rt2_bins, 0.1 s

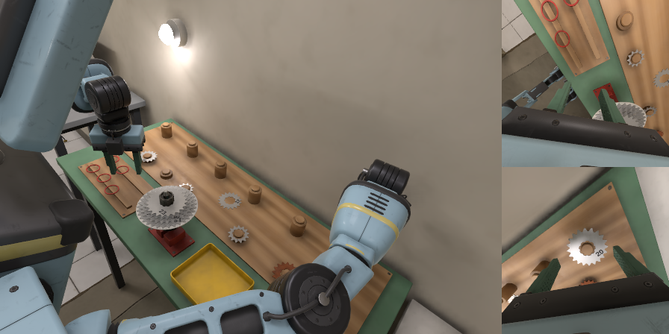R 661 -377 92, 0 1 -100, -34 -94 -1, 99. L 368 146 152, 1 -1 -100, 76 -65 1, 52. Base. Camera 139 -455 652, 61 49 -62, 69 -72 10

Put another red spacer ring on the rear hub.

0 128 128 128 128 128 128 25 125 144 118 128 128 137 141 128 128 128
